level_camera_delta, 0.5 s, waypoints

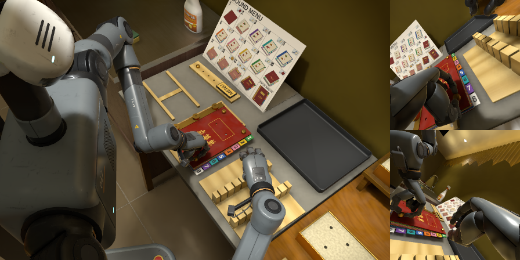R 147 890 556, -4 77 64, -5 -64 77, 12, tips 17 32 123, 25 61 125, 6 61 124, -14 61 121. L -5 995 647, -1 100 0, -76 0 -64, 5, tips 17 -30 108, 25 -58 110, 6 -45 63, -14 -42 57. Base. Camera 1042, -1 79 61, 100 1 0

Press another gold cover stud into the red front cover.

R500500499500500500499t500500500i500501500m500498500r500499500 L499503501500501500495t502493497i499507496m500500500r500501501 B500500500
